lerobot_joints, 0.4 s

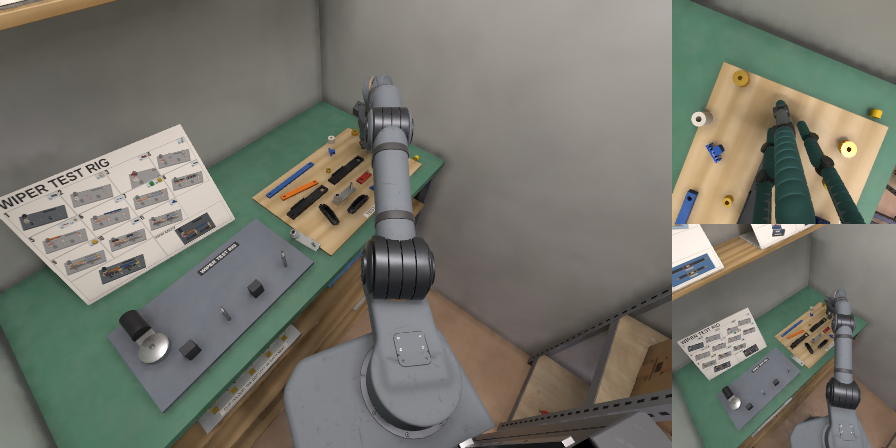R joints 15 7 68 41 -16 52 -38, 808 -286 49, 40 -20 -89, 3 -97 23, 44. Torso joints 746. Camera 10 143 732, 57 -21 -79, -35 -94 0
{"j1.pos": 14.8, "j2.pos": 6.7, "j3.pos": 68.5, "j4.pos": 40.5, "j5.pos": -16.4, "j6.pos": 51.7, "j7.pos": -38.1, "grip.pos": 34, "t1.pos": 745.7}

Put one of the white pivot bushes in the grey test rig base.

{"j1.pos": 16.1, "j2.pos": 5.1, "j3.pos": 72.8, "j4.pos": 34.3, "j5.pos": -17.1, "j6.pos": 53.8, "j7.pos": -38.6, "grip.pos": 34, "t1.pos": 745.8}
